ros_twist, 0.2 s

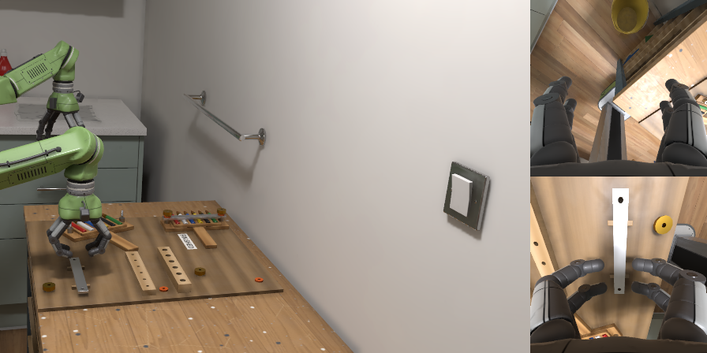R 404 -171 62, 0 -2 -100, -100 -3 0, 34, tips 18 -25 131, 18 25 131, -18 25 131, -18 -25 130. L 422 440 178, 0 0 -100, 68 -73 0, 126, tips 18 74 147, 18 -74 147, -18 -74 147, -18 74 147. Base. Camera 223 -1661 701, 37 89 -27, 93 -36 9

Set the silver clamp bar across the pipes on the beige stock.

right_twist: {linear: {x: -0.005, y: -0.035, z: -0.017}, angular: {x: 0.03, y: -0.01, z: -0.09}}
right_gripper: {position: 0.035}
right_thumb: {thumb_x: 0.000, thumb_y: 0.000, thumb_z: 0.000}
right_index: {index_x: 0.000, index_y: 0.000, index_z: 0.000}
right_middle: {middle_x: 0.000, middle_y: 0.000, middle_z: 0.000}
right_ring: {ring_x: 0.000, ring_y: 0.000, ring_z: 0.000}
left_twist: {linear: {x: 0.000, y: 0.000, z: 0.000}, angular: {x: 0.00, y: 0.00, z: 0.00}}
left_gripper: {position: 0.126}
left_thumb: {thumb_x: 0.000, thumb_y: 0.000, thumb_z: 0.000}
left_index: {index_x: 0.000, index_y: 0.000, index_z: 0.000}
left_middle: {middle_x: 0.000, middle_y: 0.000, middle_z: 0.000}
left_ring: {ring_x: 0.000, ring_y: 0.000, ring_z: 0.000}
cmd_vel: {linear: {x: 0.000, y: 0.000}, angular: {z: 0.00}}
